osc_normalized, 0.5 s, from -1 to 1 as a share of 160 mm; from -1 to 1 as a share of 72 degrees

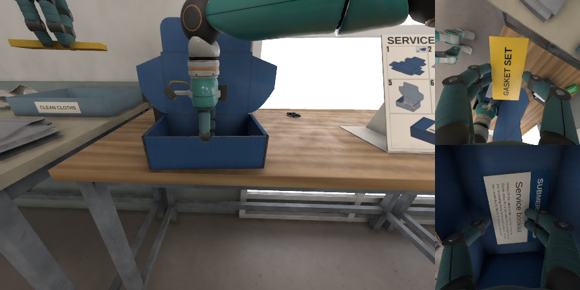R 549 18 28, 4 -1 -100, 100 0 4, 58, tips 0 -38 146, 12 37 147, -12 37 147. L 536 262 237, 0 0 -100, 93 36 -1, 51, tips 0 34 145, 12 -34 147, -12 -34 147. Base. Head -1 26. Camera 192 -2 196, 90 -1 -44, -2 -100 0

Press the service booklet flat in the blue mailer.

[0.000, 0.000, 0.000, 0.000, 0.000, 0.000, -0.16, 0.000, -0.048, -0.005, 0.000, 0.025, 0.000, 0.000, 0.028, 0.000, 0.000, 0.000, 0.000, 0.000, 0.000, 0.000, 0.43, 0.000, 0.000, 0.000, 0.000, 0.000, 0.000, 0.000, 0.000, 0.000, 0.000, 0.000, 0.000, 0.000, 0.000]
